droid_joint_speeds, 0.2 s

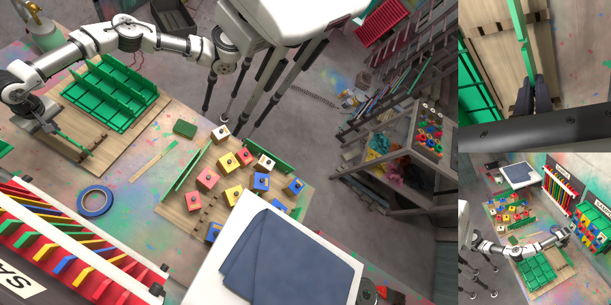R joints 33 105 -94 54 -76 95 -91, 900 -57 1006, 1 0 -100, 92 39 1, 5. Torso joints 614. Base. Camera 748 466 1753, -38 -16 -91, -78 59 22

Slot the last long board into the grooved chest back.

[0.79, 0.09, 0.16, 1.17, 0.11, -0.13, 0.39, 1.00, 0.000, 0.000, 0.000, 0.00]
